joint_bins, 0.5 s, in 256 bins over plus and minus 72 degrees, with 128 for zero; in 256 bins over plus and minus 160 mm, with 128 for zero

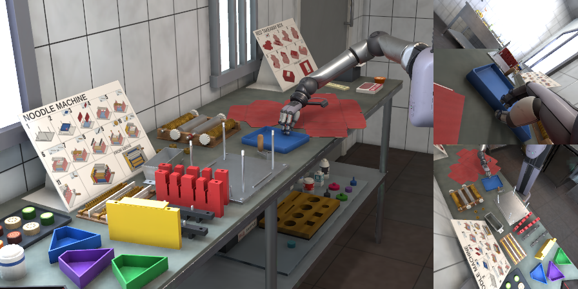R joints 106 68 43 89 -6 -38 -101, 505 -229 18, 17 31 -93, 45 82 36, 6, tips 13 30 104, 20 49 106, 5 49 105, -9 34 56. Torso joints 770. Base. Camera 377 1760 714, 18 -92 -35, -98 -18 -3

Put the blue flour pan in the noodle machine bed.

128 128 128 128 128 128 128 0 131 151 116 126 114 123 127 116 122 128 128 126 128 128 128 128
